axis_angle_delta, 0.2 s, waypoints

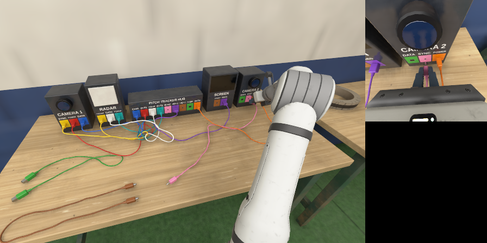R 701 -386 58, 71 3 -70, 3 -100 0, 12. Base. Head -12 38. Camera 8 133 530, 77 -16 -61, -20 -98 0

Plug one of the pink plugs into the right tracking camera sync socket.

position: 1.1 0.2 0.2; gripper: 0.0
base: 0.0 0.0 0.0
head: 0.9 0.4
